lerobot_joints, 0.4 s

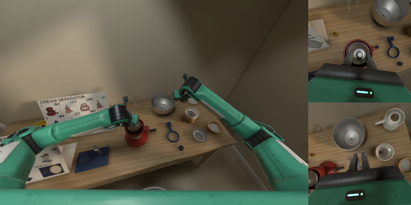R joints 50 32 -51 106 -140 90 43, 657 -156 258, 48 8 -88, 16 -99 0, 13. L joints 51 42 -70 125 -144 86 64, 525 132 207, 48 -10 -87, -19 -98 0, 37. Torso joints 750. Base. Camera 137 1 762, 70 0 -72, 1 -100 0
{"right_j1.pos": 50.2, "right_j2.pos": 32.4, "right_j3.pos": -50.5, "right_j4.pos": 105.8, "right_j5.pos": -140.2, "right_j6.pos": 90.3, "right_j7.pos": 42.6, "right_grip.pos": 12, "left_j1.pos": 51.0, "left_j2.pos": 42.0, "left_j3.pos": -70.2, "left_j4.pos": 125.3, "left_j5.pos": -144.0, "left_j6.pos": 86.2, "left_j7.pos": 63.7, "left_grip.pos": 34, "t1.pos": 749.6, "forward.pos": 0.0, "left.pos": 0.0, "turn_left.pos": 0.0}

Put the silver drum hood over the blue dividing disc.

{"right_j1.pos": 50.2, "right_j2.pos": 32.4, "right_j3.pos": -50.5, "right_j4.pos": 105.8, "right_j5.pos": -140.2, "right_j6.pos": 90.3, "right_j7.pos": 42.6, "right_grip.pos": 12, "left_j1.pos": 50.7, "left_j2.pos": 42.0, "left_j3.pos": -70.4, "left_j4.pos": 125.1, "left_j5.pos": -144.4, "left_j6.pos": 85.8, "left_j7.pos": 63.6, "left_grip.pos": 24, "t1.pos": 749.6, "forward.pos": 0.1, "left.pos": -0.2, "turn_left.pos": 0.0}
